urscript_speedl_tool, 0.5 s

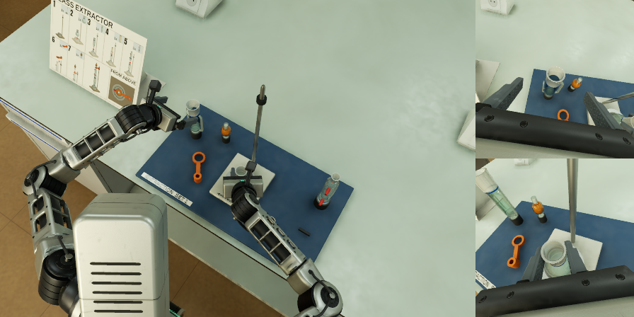R 39 1071 536, -4 60 80, 100 1 4, 36. L -151 967 689, 46 65 61, 79 0 -61, 110. Camera 1193, 2 88 48, 100 -3 0

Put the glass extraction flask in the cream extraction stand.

speedl(in_tool([-0.022, -0.001, 0.015, 0.00, 0.00, 0.00]), a=5) # right
rq_move(185) # right
speedl(in_tool([0.000, 0.000, 0.000, 0.00, 0.00, 0.00]), a=5) # left
rq_move(0) # left
